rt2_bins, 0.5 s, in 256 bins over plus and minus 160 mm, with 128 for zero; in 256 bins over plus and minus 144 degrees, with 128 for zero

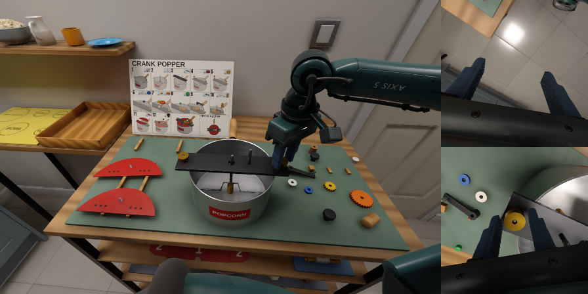R 387 -240 999, -1 0 -100, -35 94 0, 36. L 364 360 1032, 0 -1 -100, -100 -8 0, 78. Base. Head -13 41. Camera 112 -19 1312, 74 -17 -65, -23 -97 0

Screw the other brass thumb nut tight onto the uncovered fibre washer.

0 128 128 128 128 128 130 255 128 128 128 128 128 128 75 128 128 128 128 128
